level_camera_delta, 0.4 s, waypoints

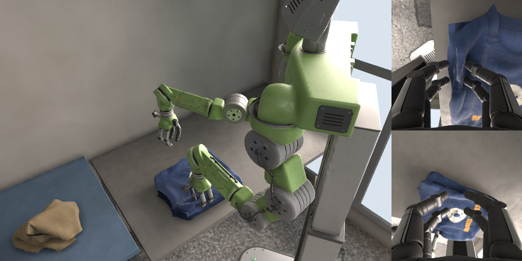R -172 876 1086, 0 100 0, 57 0 82, 28, tips 18 -22 146, 18 22 147, -18 22 147, -18 -22 147. L -37 1008 834, -1 100 0, -58 0 82, 27, tips 18 22 147, 18 -22 147, -18 -22 147, -18 22 147. Base. Camera 1106, -4 60 80, 100 6 0

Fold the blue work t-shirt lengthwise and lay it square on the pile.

R500500500500500500499t500500500i500500500m500500500r500500500 L503443501500500500501t500500500i500500500m500499500r500500500 B500500500
